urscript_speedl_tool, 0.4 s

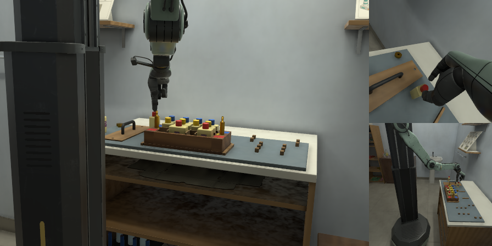R -110 208 1412, 0 100 0, -9 0 100, 18, tips 20 30 148, 20 82 150, 8 52 89, -13 48 79. Base. Camera 327, 1 19 98, 100 -3 0

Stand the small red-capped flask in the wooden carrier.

speedl(in_tool([0.001, -0.002, 0.051, 0.00, 0.00, 0.02]), a=5)
rq_move(216)
set_thumb([0.000, 0.000, 0.000])
set_index([0.000, 0.000, 0.000])
set_middle([0.000, 0.000, 0.000])
set_ring([0.000, 0.000, 0.000])
set_base([0.000, 0.000, 0.000])
